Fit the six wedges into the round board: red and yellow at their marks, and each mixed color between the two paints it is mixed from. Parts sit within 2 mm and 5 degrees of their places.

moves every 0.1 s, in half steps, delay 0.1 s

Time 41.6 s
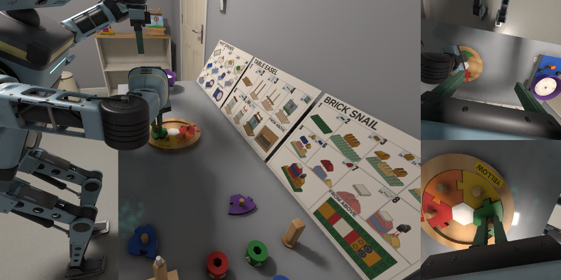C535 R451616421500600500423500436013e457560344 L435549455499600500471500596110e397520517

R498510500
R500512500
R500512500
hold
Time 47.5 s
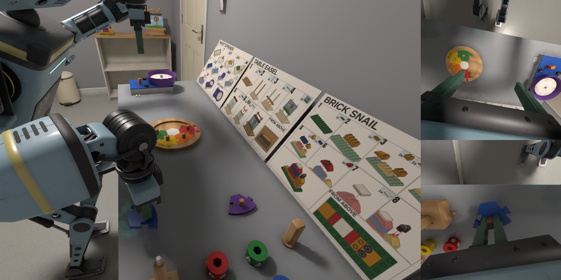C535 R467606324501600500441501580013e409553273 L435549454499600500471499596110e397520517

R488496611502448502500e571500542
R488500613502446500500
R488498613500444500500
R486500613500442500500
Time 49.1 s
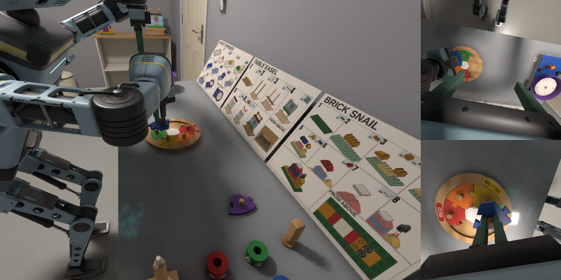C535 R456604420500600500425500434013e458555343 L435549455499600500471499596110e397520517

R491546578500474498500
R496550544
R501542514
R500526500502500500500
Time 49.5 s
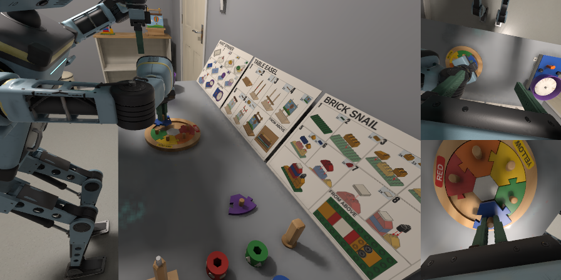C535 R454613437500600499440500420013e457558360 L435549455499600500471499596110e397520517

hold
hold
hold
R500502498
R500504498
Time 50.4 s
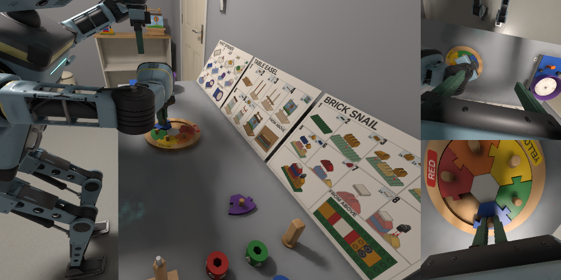C535 R454617437500600500440500420013e457561359 L435549455499600500471499596110e397520517

R502514500
hold
R500502500
hold
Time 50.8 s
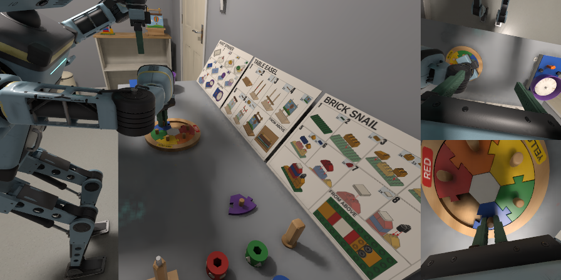C535 R454619437500600500440500420013e457562359 L435549454499600500471499596110e397520517

hold
R500502500500500500514
R500502500500500500513
hold
hold
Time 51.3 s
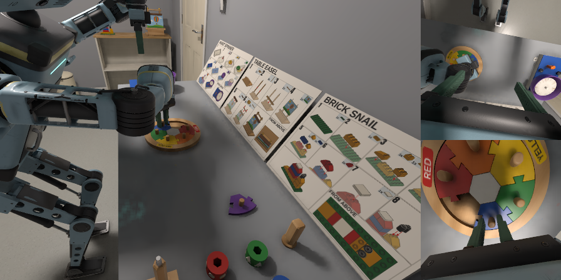C535 R454619437500600500440500420026e457562359 L435549455499600500471499596110e397520517

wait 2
R500476498500504500510
R505452492500510500500
R527442468500526500500
R547452440500542500500
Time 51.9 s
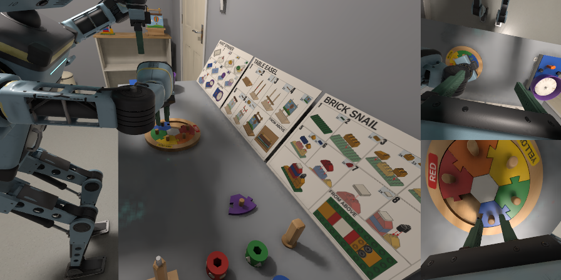C535 R454614436500600500437500422036e457560359 L435549455499600500471500596110e397520517

R561466421500554500500e504476428
R563484415500558500500
R568494413500560500500
R565500415500562500500
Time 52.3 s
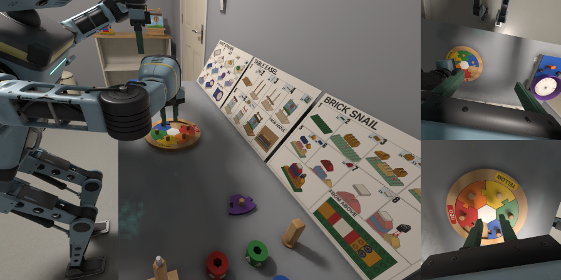C535 R466607421501600500413501450036e458555344 L435549454499600500471500596110e397520517

R566500413500564500500
R566500413500566500500e487494437
R566500413500568500500
R568500413500568500500
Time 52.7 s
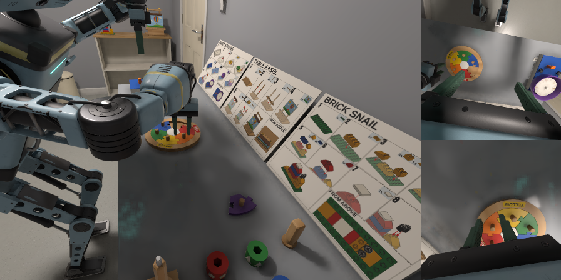C535 R480607403500600500400500495036e456556329 L435549454499600500471500596110e397520517

R566502413500568500500
R566500413498568500500
R566500413498566500500e487494467
R565500415500566500500e490492475
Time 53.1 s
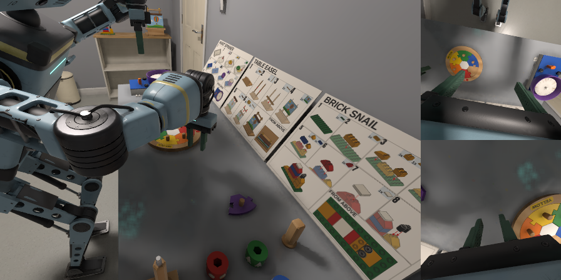C535 R495607384500600500411500546036e453556319 L435549454499600500471500596110e397520517

R565500415500566500500
R565500415500562500500
R566502413500560500500
R566502413498558498500
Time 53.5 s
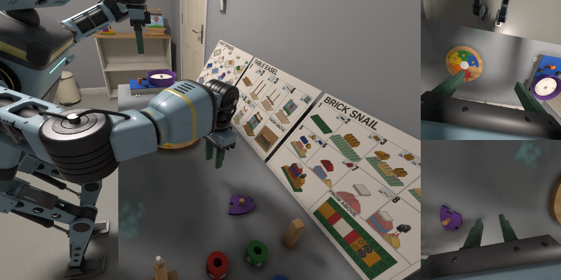C535 R509607366499600500443500582036e451555315 L435549454499600500471500596110e397519517

R563504415498554498500
R561508419500550498500
R550518434500532500500
R538526453498516500500
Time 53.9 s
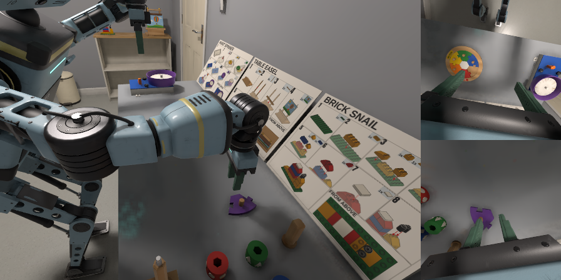C535 R523608348500600500481500598036e452555318 L435549455499600500471499596110e397519517

R522518476
hold
hold
hold
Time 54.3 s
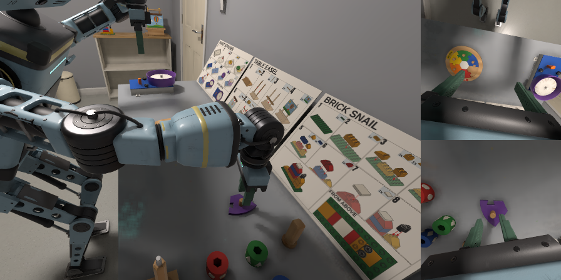C535 R528611341499600500489500599036e454557323 L435549455499600500471499596110e397519517

R501524506
R501548508e499516506
R499554506e500518504
R500538502
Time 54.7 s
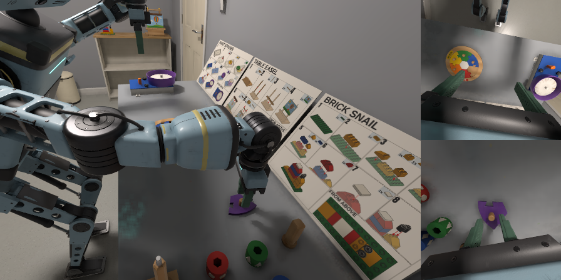C535 R528616342500600499488500599036e454558324 L435549455499600500471499596110e397520517

R500522500
hold
hold
R500502500500500500464
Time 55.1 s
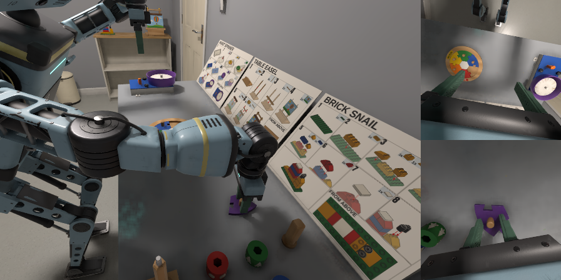C535 R529621342500600500488500599036e454560324 L435549455499600500471500596110e397520517

hold
hold
hold
hold
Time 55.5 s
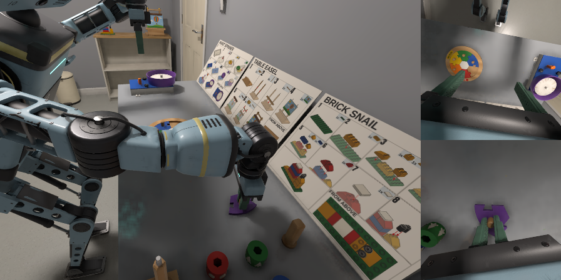C535 R529621342500600500488500599014e454560324 L435549454499600500471499596110e397520517

hold
R500482500500496500500
R498458504500488500500
R488434521500472500500
R476426542500456500500
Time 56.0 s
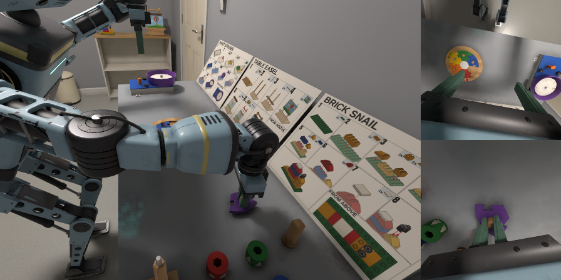C535 R528617342500600500484500599013e454559323 L435549454499600500471499596110e397520517

R462440565500444500500
R453462582500440502500e497482490
R448482590500436502500e500488498
R448492592500434502500
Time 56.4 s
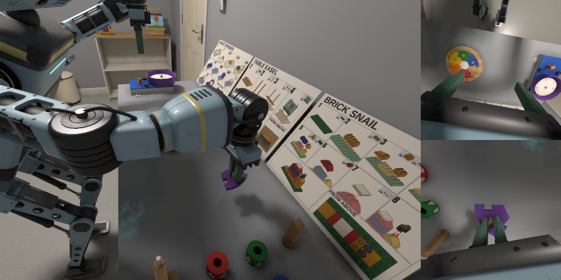C535 R521605355501600499449501586013e452554319 L435549454499600500471499596110e397520517

R446500594500432502500
R446500594502430502500
R446500594502428500500
R446500596500426500500e511496535
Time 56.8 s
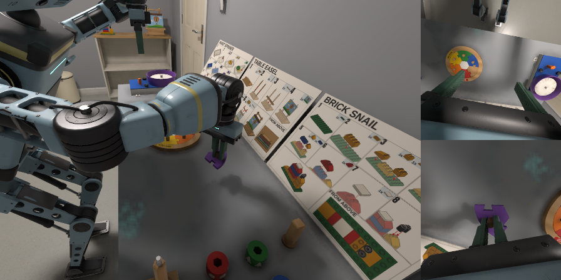C535 R509604375500600499413500550013e453554321 L435549455499600500471499596110e397520517

R448500594500428500500e511496539
R448500594500428502500e512498547
R446502592500428502500e512504551
R448500592500430500500e510500553
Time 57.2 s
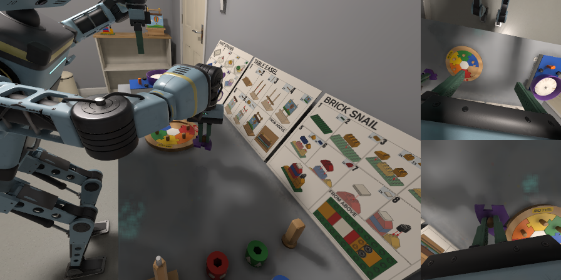C535 R497604395500600500400500497013e456554330 L435549455499600500471499596110e397520517

R446500594502430500500e509498559
R446500592500432500500
R448498592500434500500
R446500594500436500500
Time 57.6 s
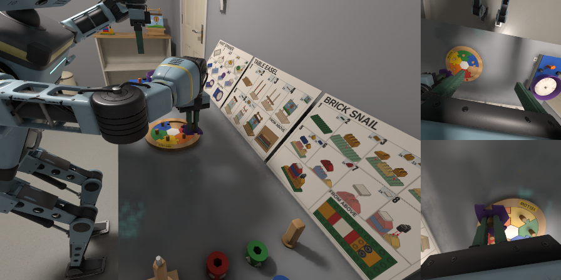C535 R486604414500600500415500448013e458554342 L435549455499600500471499596110e397520517

R448506592500440500500
R448516590502444500500e494504572
R455532576502456500500e492510566
R465546559500470500500
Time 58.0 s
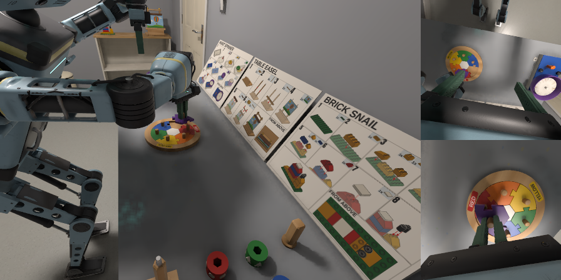C535 R474606434500600500447500415013e457554359 L435549455499600500471499596110e397520517

R481550533500486500500
R495538512
R500522500
hold
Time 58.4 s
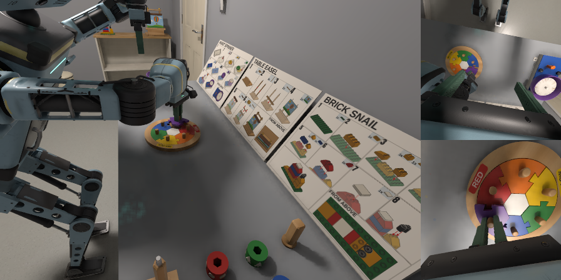C535 R469615443500600500459500409013e456559366 L435549455499600500471499596110e397520517

R500500500500500500500
R500500500
hold
R496500500500498500500
R494502501
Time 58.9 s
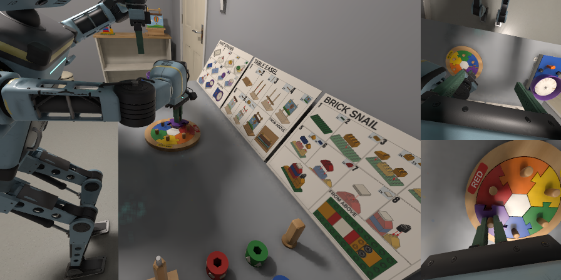C535 R469616443500600500459500409013e456560366 L435549455499600500471500596110e397520517

R496506502
R500510500
R500510500
R500510500
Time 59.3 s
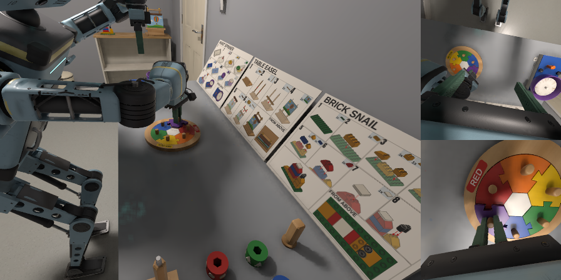C535 R469617443500600500460500408013e455560366 L435549455499600500471500596110e397520517

R500512500
R500510500
hold
hold
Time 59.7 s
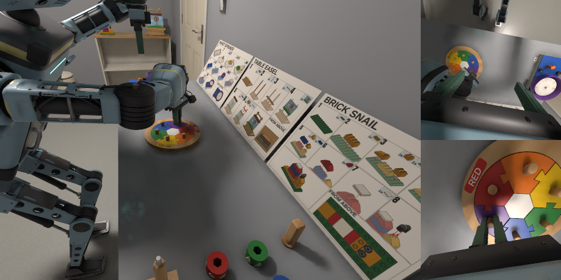C535 R468619443500600500460500408013e455562366 L435549455499600500471499596110e397520517

R502502500500500500514
R500502500500500500513
R500502500
hold
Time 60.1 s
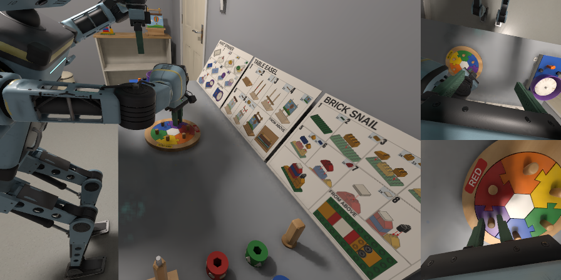C535 R469619443500600500460500408026e455562366 L435549455499600500471500596110e397520517

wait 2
R500476500500500500540
R498448500500500500540
R494418499500500498540e504452496
R486404497500500500500e503444494
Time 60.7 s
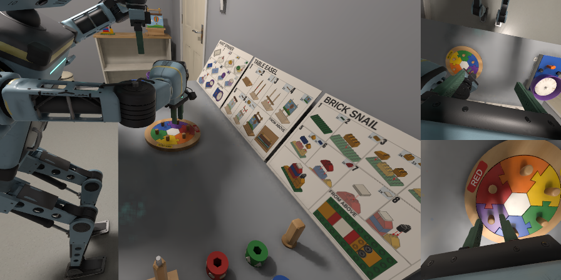C535 R469614443500600500460500408045e456559366 L435549455499600500471499596110e397520517

R482394494e501444494
R482400494e500448502
R484418497
R488438499
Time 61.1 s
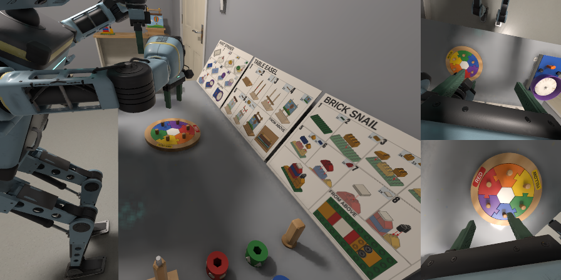C535 R465593442500600500460501408070e456547365 L435549454499600500471500596110e397520517

R494464499
hold
hold
hold
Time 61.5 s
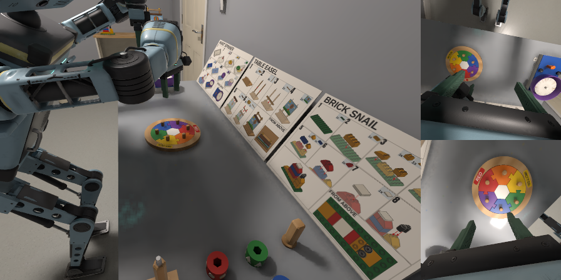C535 R464584441500600500460500408070e456543365 L435549454499600500471499596110e397520517

hold
hold
hold
hold
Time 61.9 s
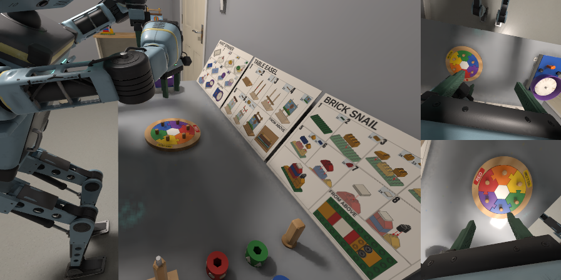C535 R464584441500600500460500408070e456543365 L435549454499600500471499596110e397520517

hold
hold
hold
hold
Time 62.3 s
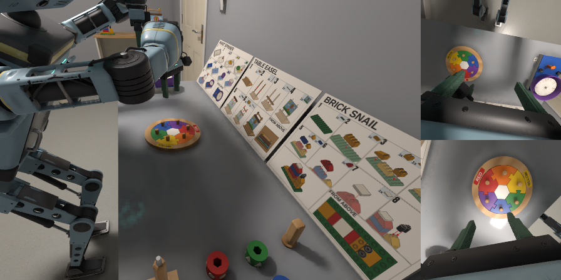C535 R464584441500600500460500408070e456543365 L435549454499600500471499596110e397520517

done
